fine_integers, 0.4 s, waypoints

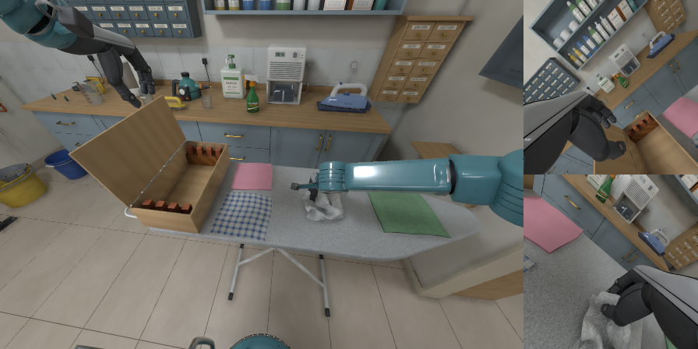R 559 -129 914, 0 0 -100, 99 -13 0, 0, tips 16 42 122, 22 56 124, 5 58 124. L 502 302 1267, 20 -1 -98, -98 -1 -20, 36, tips 15 -21 124, 21 -72 126, 4 -72 125. Base. Head 6 43. Camera 141 8 1396, 73 7 -68, 10 -99 0
55912,-12948,91369,23666,20661,103,0,1628,4196,12179,2163,5615,12395,457,5770,12424,50216,30194,126658,-21252,21092,-2231,3588,1463,-2140,12381,2121,-7212,12558,380,-7244,12500,0,0,0,1007,7516

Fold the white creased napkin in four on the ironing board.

55534,-13806,94464,23355,21074,22,0,1722,5410,11716,2033,4631,12039,475,5315,12224,50209,30195,126661,-21251,21091,-2230,3622,1554,-2206,12388,2124,-7205,12560,380,-7263,12506,1,-1,0,1003,7517
